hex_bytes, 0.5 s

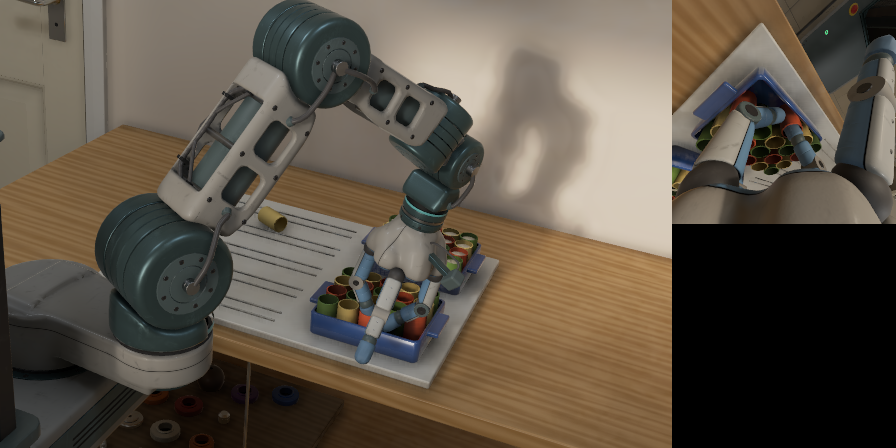R 124 705 1151, -22 97 5, -94 -22 25, 3, tips 0 -11 157, 119 0 142, 0 11 157, -116 0 145. Base. Camera 764, 4 44 90, 100 -9 0

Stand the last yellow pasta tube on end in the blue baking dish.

8097FC7E17DE808801F108007F47FF82F8007DF80080F80D7B58007C5800800800
